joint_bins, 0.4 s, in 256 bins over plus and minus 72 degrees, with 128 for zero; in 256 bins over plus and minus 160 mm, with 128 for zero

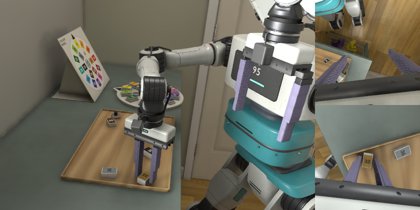R joints 84 7 -84 79 -97 94 35, 476 18 26, 1 0 -100, 59 -81 0, 37. L joints 141 52 -101 114 -49 105 -116, 319 222 285, 0 0 -100, 0 100 0, 128. Torso joints 270. Base. Camera 760 633 551, -40 -82 -41, -91 40 8

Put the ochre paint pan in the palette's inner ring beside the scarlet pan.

128 128 128 128 128 128 128 44 128 128 128 128 128 128 128 255 128 128 128 128
